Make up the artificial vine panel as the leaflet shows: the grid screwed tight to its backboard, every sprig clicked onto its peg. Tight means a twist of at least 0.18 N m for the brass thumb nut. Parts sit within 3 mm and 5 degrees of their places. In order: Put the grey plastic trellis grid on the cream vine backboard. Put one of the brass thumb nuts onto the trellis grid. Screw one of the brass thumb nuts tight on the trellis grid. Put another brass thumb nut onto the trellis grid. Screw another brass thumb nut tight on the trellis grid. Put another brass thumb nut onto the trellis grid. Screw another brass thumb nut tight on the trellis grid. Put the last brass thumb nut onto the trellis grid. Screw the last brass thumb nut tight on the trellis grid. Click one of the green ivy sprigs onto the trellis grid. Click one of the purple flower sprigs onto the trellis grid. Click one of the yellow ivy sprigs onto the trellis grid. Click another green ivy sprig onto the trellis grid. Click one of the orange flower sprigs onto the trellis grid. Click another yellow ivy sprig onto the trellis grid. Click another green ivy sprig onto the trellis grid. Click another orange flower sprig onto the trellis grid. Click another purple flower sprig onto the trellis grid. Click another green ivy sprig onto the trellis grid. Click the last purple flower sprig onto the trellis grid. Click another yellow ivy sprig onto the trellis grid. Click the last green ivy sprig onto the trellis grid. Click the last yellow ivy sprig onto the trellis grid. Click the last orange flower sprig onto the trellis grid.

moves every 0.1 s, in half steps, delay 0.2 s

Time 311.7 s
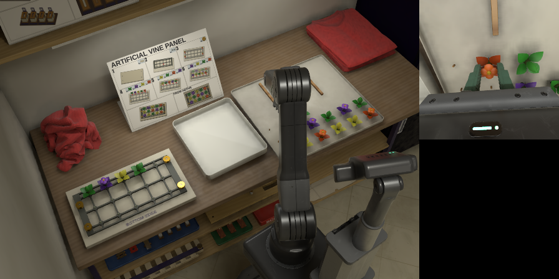C552 R556868563500600501589500545029e544749493

hold
R499498497
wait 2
R499478497
R495458496
R477444487
R454446479
R427462467
R406482460
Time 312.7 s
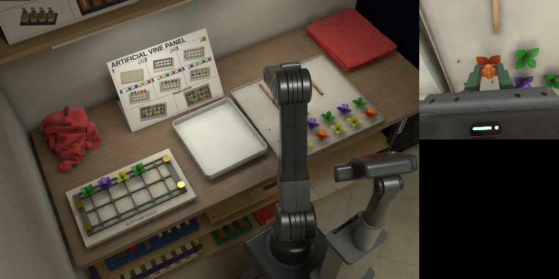C552 R554861562500600501589500545029e543746488

R395494455
R393496454
R395494455
R395494455
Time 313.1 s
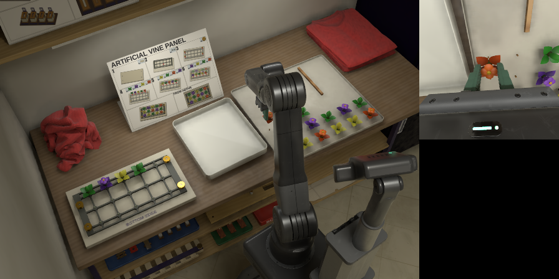C552 R536856554500600501589499545029e536742480

R395494455
R395496455
R395496455
R396494457
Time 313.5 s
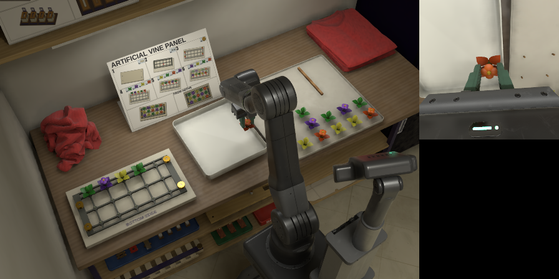C552 R513855545500600501589499545029e529740473

R396494457
R397496456
R395496455
R394494457
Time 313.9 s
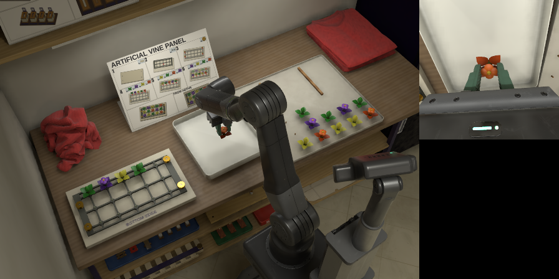C552 R490854536500600501589499545029e521740468

R396494457
R397496456
R397496456
R396494457
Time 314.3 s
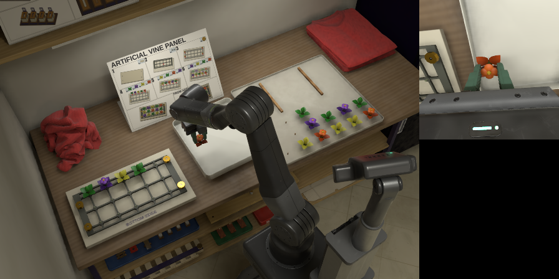C552 R468853527501600501589499545029e512741464

R396494457
R399496456
R406498460
R421502466
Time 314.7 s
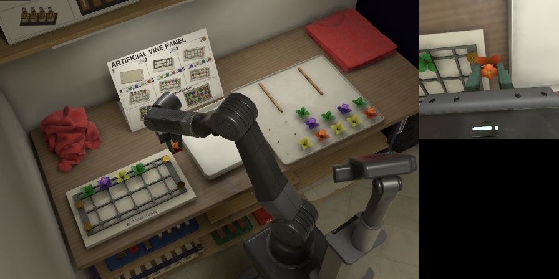C552 R445852517501600501589499545029e501745462

R451512478
R481520489
R496514498
hold
